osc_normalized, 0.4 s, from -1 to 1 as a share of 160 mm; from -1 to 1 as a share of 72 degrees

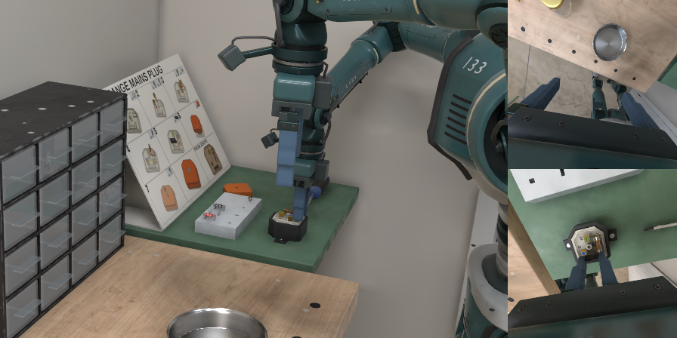R 364 -278 52, 1 0 -100, -17 -98 0, 23. L 364 262 341, 0 0 -100, 0 -100 0, 110. Base. Camera 304 1292 694, 10 -94 -34, -99 -13 7

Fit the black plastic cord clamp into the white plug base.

[-0.003, 0.002, -0.016, 0.000, 0.000, 0.000, 0.66, 0.000, 0.000, 0.000, 0.000, 0.000, 0.000, -1.00, 0.000, 0.000, 0.000]
